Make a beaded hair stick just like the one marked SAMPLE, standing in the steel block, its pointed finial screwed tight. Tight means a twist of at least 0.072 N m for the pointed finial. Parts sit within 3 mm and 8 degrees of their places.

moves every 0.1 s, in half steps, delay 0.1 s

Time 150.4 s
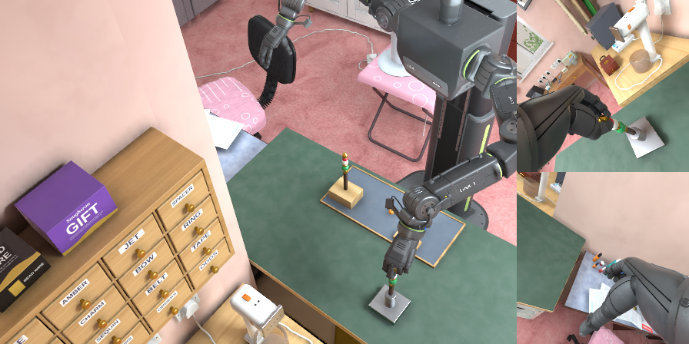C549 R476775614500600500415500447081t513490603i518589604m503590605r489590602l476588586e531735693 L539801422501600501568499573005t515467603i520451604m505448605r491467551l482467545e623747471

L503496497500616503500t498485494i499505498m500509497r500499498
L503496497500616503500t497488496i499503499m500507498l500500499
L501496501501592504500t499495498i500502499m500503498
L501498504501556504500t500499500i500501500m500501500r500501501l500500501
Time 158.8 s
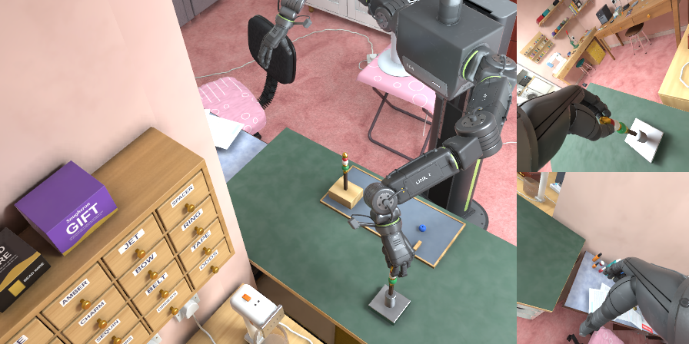C549 R475775614500600500415500447081t513490603i518589604m503590605r489590602l476588586e532735694 L539801421500600500464500593011t513473605i520449605m505448606r492467556l482467550e599746478

L504498502500594500500t500493498i500504499m500504499e589486471
L506498503500610500500t500493498r500500498l501499498
L506498503501616501500m499505498r500500498
L504498502501618501500t499493498m500503499r500500498l500500498
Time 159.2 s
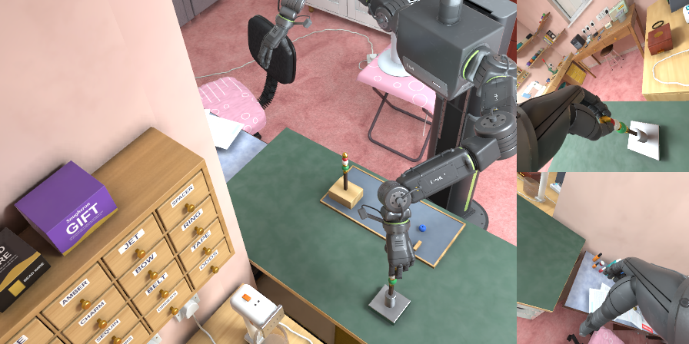C549 R476775614500600500415500447081t513490603i518589604m503590605r489590602l476588586e532735694 L539801421501600500507500600009t514471604i520450605m506449605r492467553l483467548e611744474

L504498502501618501500t498495498i499503499r500500498l500500498
L503498500500618503500t498497499i499502499m500502499r500500498e546530490
L503498500500618503500t498498499i499501499m500501499r500499499l500499499
L504498499498616504500i499502499m500502499
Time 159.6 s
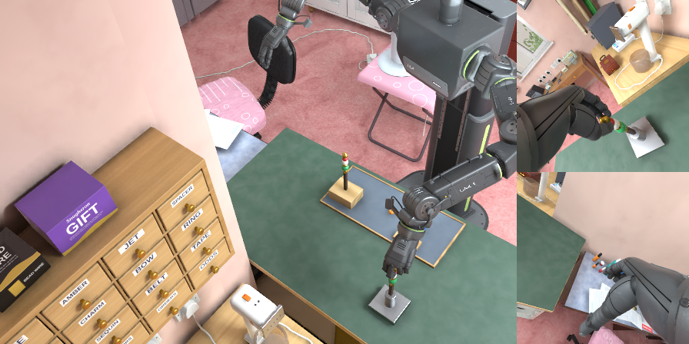C549 R476775614500600500415500447081t513490603i518589604m503590605r489590602l476588586e532735693 L539801422502600501568498574009t514471604i520450605m505449605r492467550l482467545e622748471

L504496499500616503500t498495498i499503499m500503499
L503496497500616503500t499492498i499505499m500504499
L501498501501594504500t499496499i500502499m500502499
L501498504501558504500t500501500i501500500m500499500
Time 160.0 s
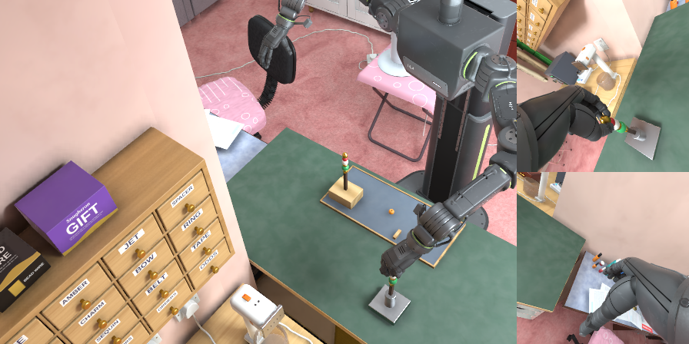C549 R476775614500600500415500447081t513490603i518589604m503590605r489590602l476588586e532735693 L540801421502600500599498517009t514471604i520450605m505449605r492466550l482466545e619754470

L503498506500526503500i500499500m500498500
Lt499502500i500498500m500498500
L503498503t499503500i500497500m500497500
Lt500504500i500495500m500496500
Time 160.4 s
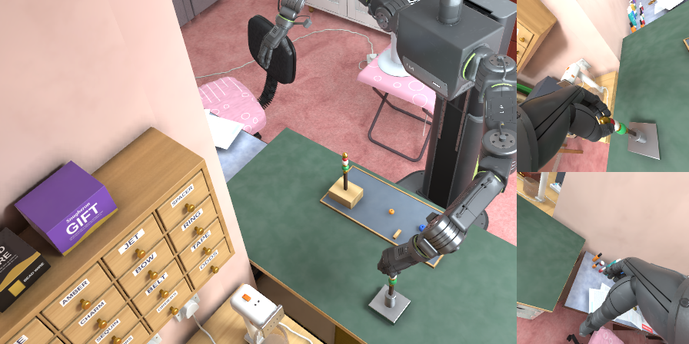C549 R476775614500600500415500447081t513490603i518589604m503590605r489590602l476588586e532735694 L540801421500600500600500491012t514473604i520449605m505448605r492466550l482466545e612757472

Li500497500
Lt499503500i500497500r500500502l500501502
Lt499502500m500499500r500500504
Ll501502503
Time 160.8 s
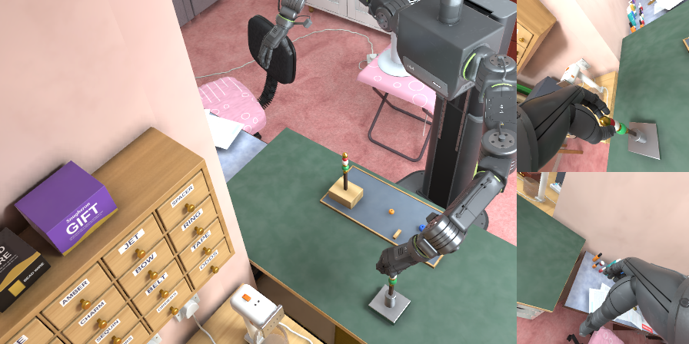C549 R476775614500600500415500447081t513490603i518589604m503590605r489590602l476588586e532735693 L539801421500600500600500491020t514477604i520444605m505444605r492466550l482466545e611757472

L504498502500470500500t499501500r500500503
L503500500500430500500l500500501e572474489
L503500503500396500500r500500502l500500501
L503500506499380501500
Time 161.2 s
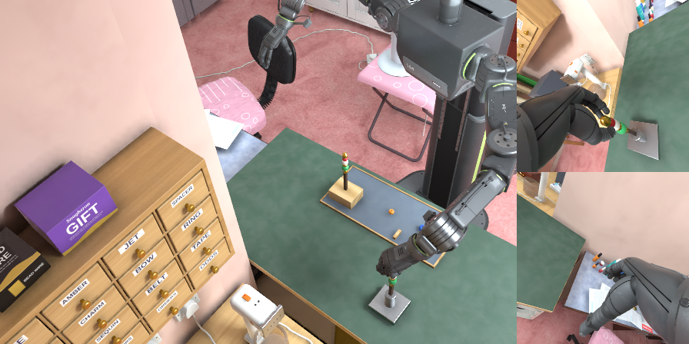C549 R475775614500600500415500447081t513490603i518589604m503590605r489590602l476588586e532735693 L539801421501600500600499506022t513478604i520443605m505443605r492466554l482468548e616756471

L500500508498374504500l500500501
L498498507498372504500
L497496503498372504500l500499501
L497496500497372503500t500499500m500501500
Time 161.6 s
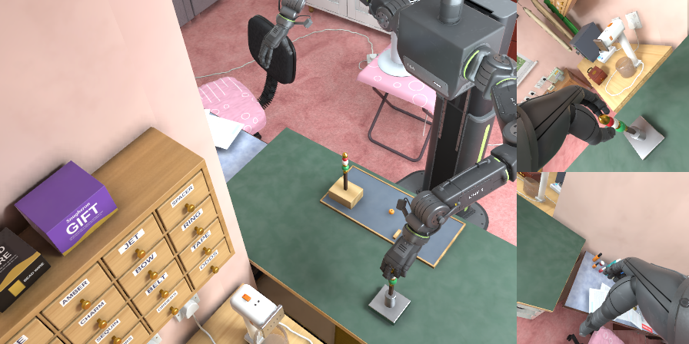C549 R476775614500600500415500447081t513490603i518589604m503590605r489590602l476588586e531735693 L540802421501600501573499569022t513478604i520443605m505443605r492466556l482468549e623748470

L499494499496400501500t500496500i500504500m500505500
L501496499497440500500
L504498502499476499500t500496500i500504500m500505500
L506498503t500496500i500504500m500504500
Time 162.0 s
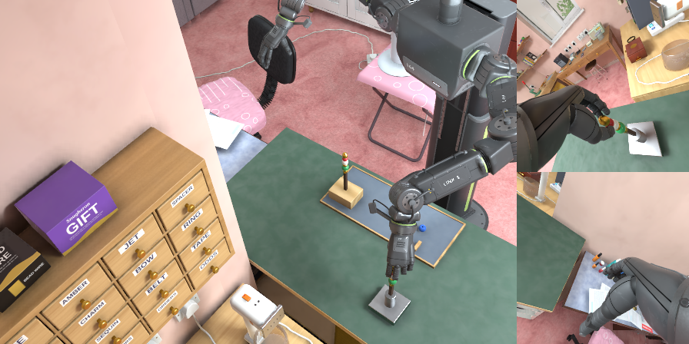C549 R475775614500600500415500447081t513490603i518589604m503590605r489590602l476588586e531735693 L539801421499600500522500598016t513475604i520446605m505447605r492466556l482467550e615745472

L505498506500502500500t500496500i500504500m500503500
L504498507500506500500t500499500i500501500m500501500
L503498506500526500500t501485494i498507497m500507496r500500498l500500499
L504500504500556500500t503474488i497513495m499513493l500500498
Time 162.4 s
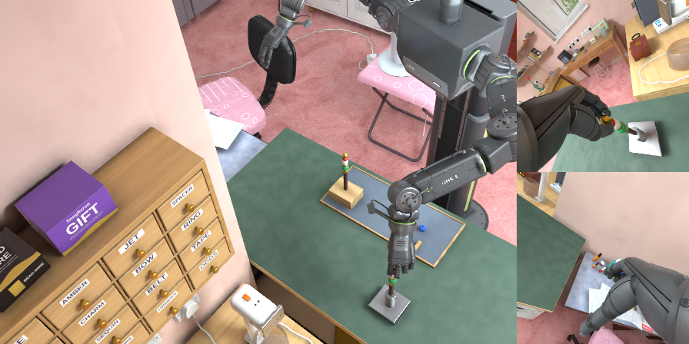C549 R476775614500600500415500447081t513490603i518589604m503590605r489590602l476588586e532735693 L539801422500600500520500598011t513473605i520449606m505450606r492466556l482467550e615745472

L507500502500582500500t503473486i497514494m499514492r500500497l501500498
L508498500500594500500t503471485i498516493m499515492l501500498
L507498499500598500500t503470483i498518492m500517491r500500498l501499498
L506498497501600501500i497518492m500516491r500500498
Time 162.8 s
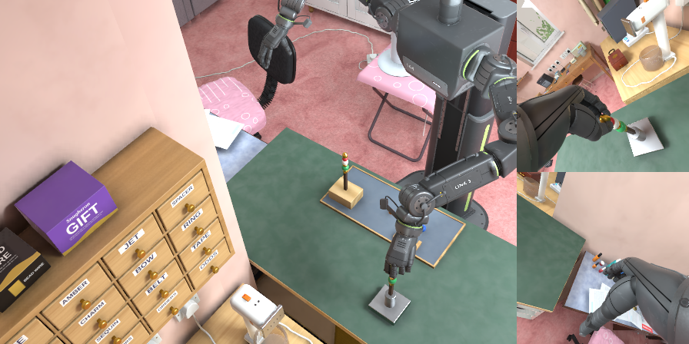C549 R476775614500600500415500447081t513490603i518589604m503590605r489590602l476588586e532735694 L540801422501600500555500583006t515468603i520449605m504451604r492466553l482467548e622747471

L506496497501600501500t501474485i495515493m501515492r500500498l500500498
L504496496500600503500t498481490i494507497m501512494r500500498l500500498
L503498497500600503500t498487494i496506498m501509496r500500498
L501498499501600501500t497489495i495505498m500507497r500500498l500500498
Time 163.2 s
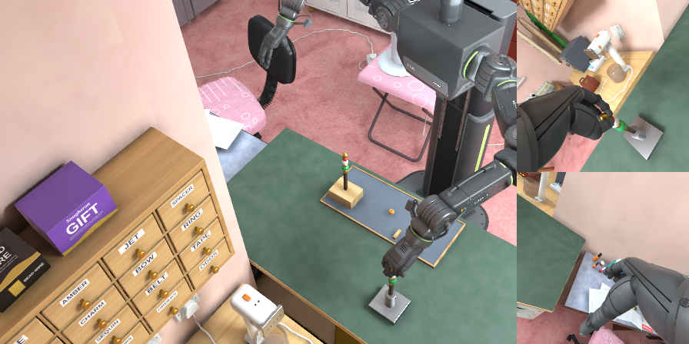C549 R476775614500600500415500447081t513490603i518589604m503590605r489590602l476588586e531735693 L540801421501600500591499540002t518466602i523451604m504451604r492466551l482466546e624753470

L501498501501580501500t497488495i497507497m501507497r500500498
L501498504500550503500t496490496m500505498l500500499
Lt498496498i499505498m501502499
L504496504500508500500t499501500i501501500m500498500r500500501l500500501
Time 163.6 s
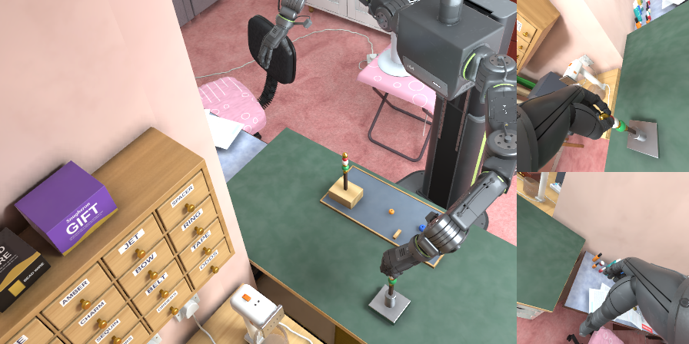C549 R475775614500600500415500447081t513490603i518589604m503590605r489590602l476588586e532735693 L540801420500600500600500494002t520465602i521448605m504454603r492466548l482466544e613757471

Lt499502500i501499500m500497500
Lt498502500i500499500m500497500
Lt499502500i499499499m500497500
Lt499504501i499498500m500495501
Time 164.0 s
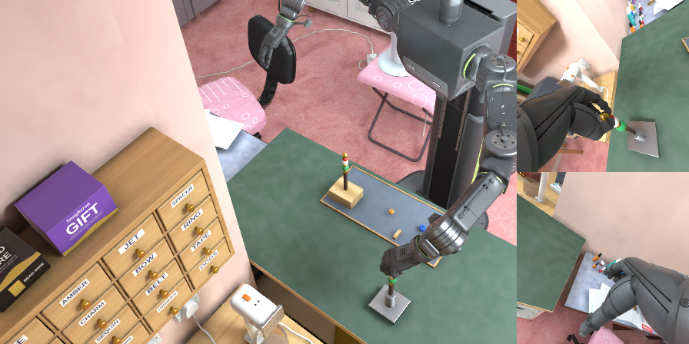C549 R476775614500600500415500447081t513490603i518589604m503590605r489590602l476588586e532735694 L541801421500600500600500491006t519467602i523445605m503451603r492466549l482466545e612758472

Lt497508502i499497500m501492502r500500503l500500501
Lt496508502i498497500m501490502l500500503
Lt495507501i498499500m502495501r500501503
Lm501499500r500500502l500500503
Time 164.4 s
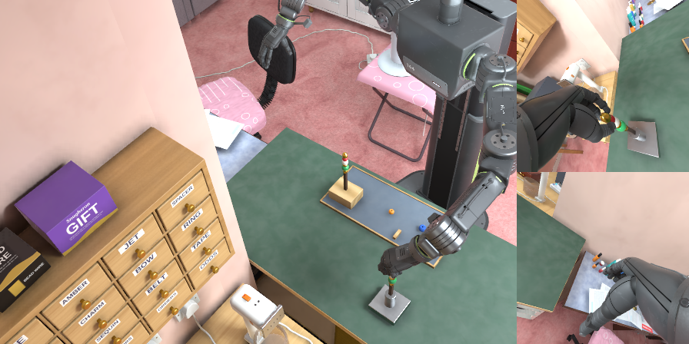C549 R476775614500600500415500447081t513490603i518589604m503590605r489590602l476588586e532735693 L540801421500600500600500491018t517474604i522442605m504444605r492466551l482466546e612757472

Li499501500
Lr499499503l500501502
hold
hold
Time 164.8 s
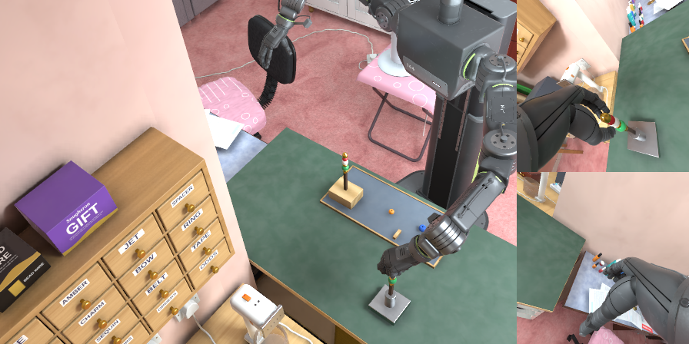C549 R476775614500600500415500447081t513490603i518589604m503590605r489590602l476588586e532735693 L540801421500600500600500491022t514478604i520443605m505443605r492466554l482467549e612757472

Lt499501500
L500498503500488500500t499500500
L498500504499454499500t500495499i500503499m500503499r500500499e550480492
L496500504499416499500t500501500i500501500m500501500r501500500
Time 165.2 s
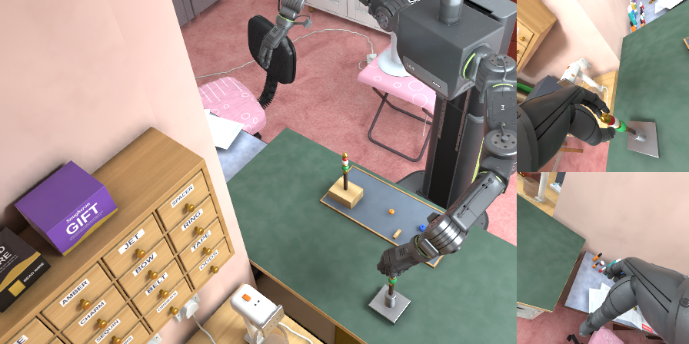C549 R476775614500600500415500447081t513490603i518589604m503590605r489590602l476588586e532735693 L540801421501600500600499494023t513478604i520443605m505443605r491466556l482467550e612757472

L497498508499392501500t500495499i499503499m500503499r500500499
L498498510500382506500t500502501i500499501m500499501r500500501
L498498507500380506500
L498498504498380504500e480456508
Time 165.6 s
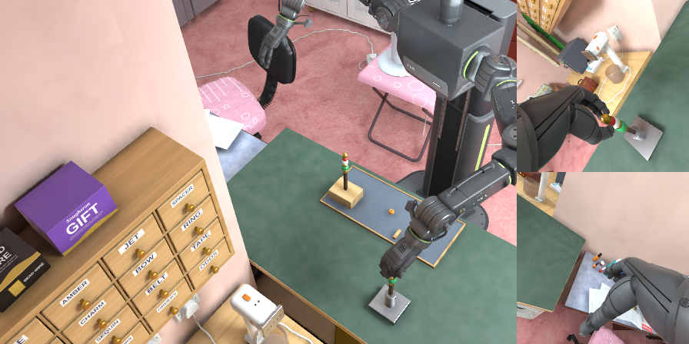C549 R476775614500600500415500447081t513490603i518589604m503590605r489590602l476588586e532735693 L540801421502600500586499552019t513476604i520444605m505445605r492466555l482467550e623751470

L499498501499378501500m500499500
L497496500497390503500t500496500i500505500m500504500e442480511
L500494500499424501500t500495500i500506500m500506500
L501496501497462500500i500507500
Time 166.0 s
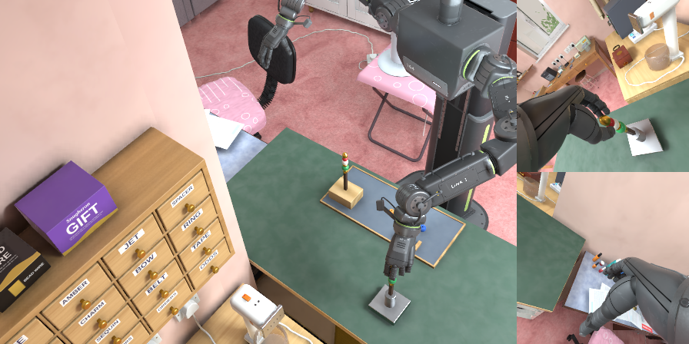C549 R475775614500600500415500447081t513490603i518589604m503590605r489590602l476588586e531735693 L539801422500600500537500593018t513476604i520445606m505445606r492466556l482467550e619745472

L504498502499490499500t500496500m500505500
L506498503t500494498i499504498m500504498r500500499
L506498503500504500500t502481493i498510496m500510495r500500497l501499499
L504498504500512500500t503471486i497515493m499514492l501500498
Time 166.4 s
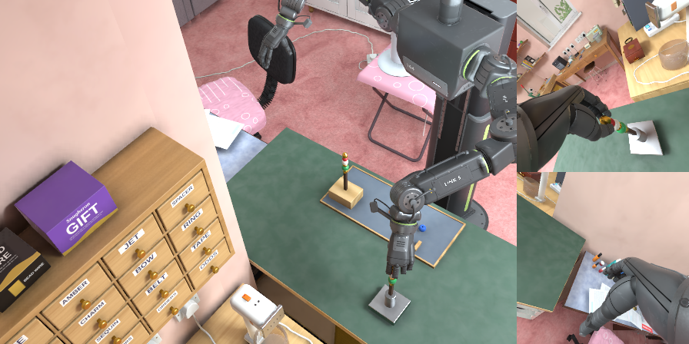C549 R476775614500600500415500447081t513490603i518589604m503590605r489590602l476588586e532735693 L539801422500600500528500596010t513472604i520450605m505449606r492466556l482467550e616745472

L504498504500538500500
L506498503500566500500i497515494m499514493r500500498l501500498
L508498500501584501500t502475488r500500498l501500498
L507498499501592501500t501477489m500512494r500500498
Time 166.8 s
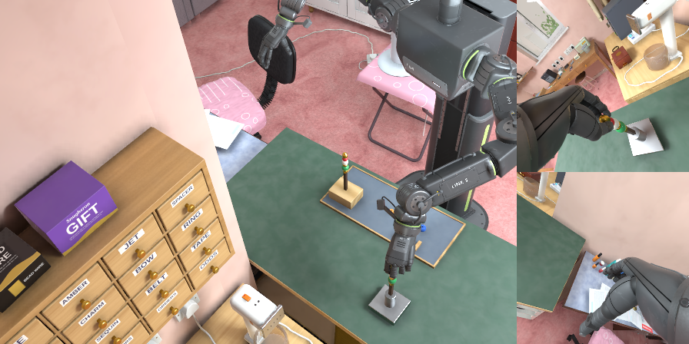C549 R475775614500600500415500447081t513490603i518589604m503590605r489590602l476588586e532735694 L539801422501600500550500587006t515469603i519450605m504451605r492466553l483467547e620746471

L507498499501594501500t499479491m500511495r500500498l500500498
L506496497499594501500t497481492i499514495m500509496r500500498l500500498
L506496497500594503500t495484493i499513495m500508497r500500498
L506496497500594503500t495485494i499512496m500507497r500500498l500499498
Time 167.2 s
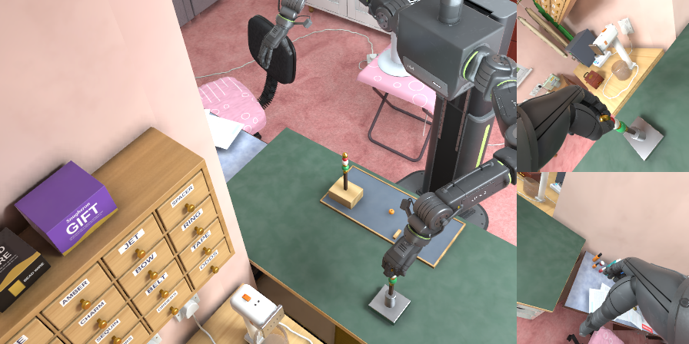C549 R476775614500600500415500447081t513490603i518589604m503590605r489590602l476588586e532735694 L540801421501600500587499550006t517469604i520449606m505451604r492466550l482467545e625751470

L504496499501594501500t494487495i498511496m500506497r500499498
L503498500501586501500t494492497i499510497m501504499
L500498503500562503500i499510496m501504498l500499499
L501498504t496494498i499507498m500502499
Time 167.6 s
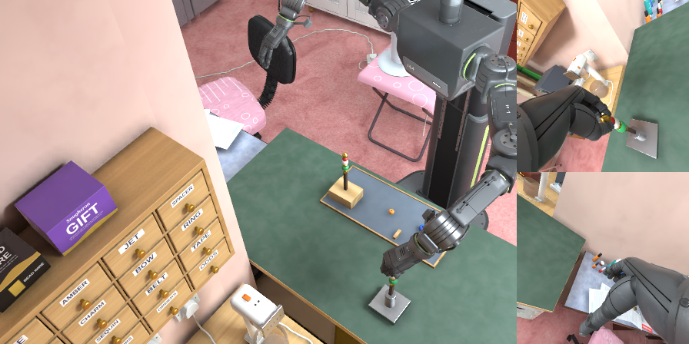C549 R476775614500600500415500447081t513490603i518589604m503590605r489590602l476588586e532735694 L540801420501600500600499501008t514471604i520449606m504452605r492466548l482466543e617756471

Lt502498500i499501500m499500500l500500501
L504498504500504500500t504499500i499498500m499499500l500501501
Lt503500500i499498500m500498500
Lt502501500i500498500m500498500
